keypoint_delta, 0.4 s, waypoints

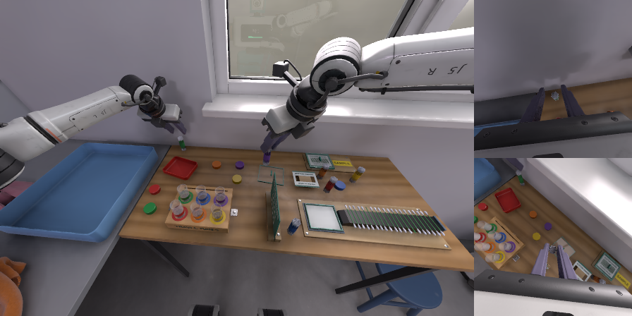R 95 303 362, -20 91 37, 87 -1 50, 21. L -250 383 561, 5 85 53, 99 0 -11, 43. Base. Camera 489, 0 70 72, 100 0 0

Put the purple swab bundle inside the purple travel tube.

R378502429482500464456501480 L500500500 B500500500
